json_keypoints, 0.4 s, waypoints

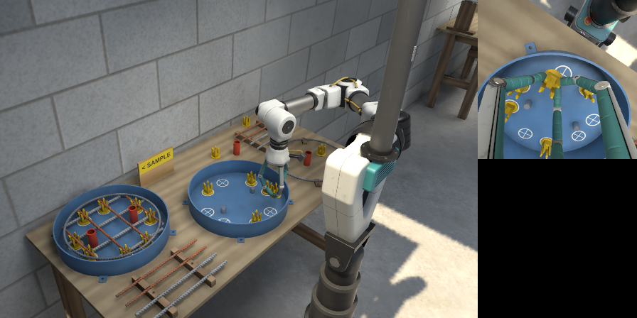R 347 -122 81, -1 0 -100, 3 100 0, 17, tips 0 -28 201, 8 4 199, -7 4 199. Base. Camera -312 902 1073, 51 -64 -57, -76 -65 4
{"arm": {"points": [347.3, -121.9, 201.4, 345.9, -140.8, 81.4, 347.2, -103.6, 81.3], "thumb": [0.0, -27.9, 200.6], "index": [7.7, 3.9, 198.8], "middle": [-7.5, 3.9, 199.3]}, "base": [0.0, 0.0, 0.000]}

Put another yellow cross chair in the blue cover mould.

{"arm": {"points": [346.4, -95.1, 145.4, 345.6, -106.1, 25.4, 346.4, -83.3, 25.4], "thumb": [0.0, -14.9, 197.6], "index": [4.9, -4.1, 196.7], "middle": [-4.9, -4.2, 197.6]}}
